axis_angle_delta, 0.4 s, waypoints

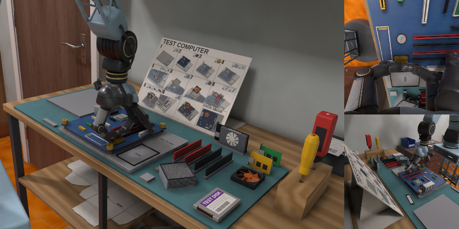R 501 200 52, 1 0 -100, 99 13 1, 0, tips 0 -14 156, 30 114 166, 0 8 158, -30 112 167. Base. Camera 79 -598 514, 57 73 -39, 80 -59 8

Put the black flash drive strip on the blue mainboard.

position: 0.8 1.0 4.5; rotation: -0.07 -0.04 1.00 6.2; gripper: 1.2; thumb: 0.0 -0.5 0.2; index: 0.0 1.1 -0.9; middle: 0.0 0.8 0.3; ring: 0.0 1.4 -1.0
base: 0.0 0.0 0.0
